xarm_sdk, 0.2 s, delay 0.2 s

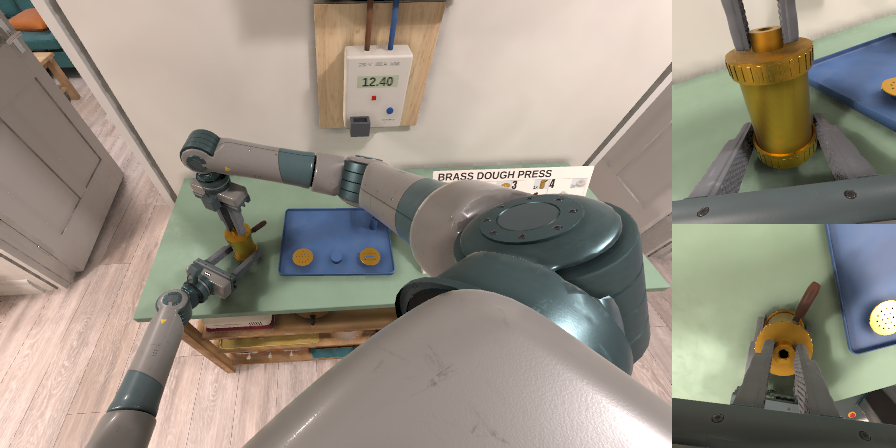R 649 -194 965, 0 1 -100, -93 -38 0, 25. L 650 -197 857, 32 -89 -31, -94 -34 0, 71. Base. Head -44 52. Camera 111 -54 1609, 44 -43 -79, -69 -72 0
right.set_servo_cartesian([649.3, -193.7, 965.5, 179.9, 0.4, -67.8])
right.set_gripper_position(168)
left.set_servo_cartesian([650.2, -196.5, 856.9, 180.0, -71.9, -70.2])
left.set_gripper_position(470)
base.move(0.0, 0.0, 0.0)
head.move(-43.9, 51.9)

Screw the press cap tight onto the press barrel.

right.set_servo_cartesian([648.8, -192.9, 964.6, 180.0, 0.1, -113.2])
right.set_gripper_position(0)
left.set_servo_cartesian([650.3, -197.0, 856.9, 180.0, -71.9, -69.9])
left.set_gripper_position(402)
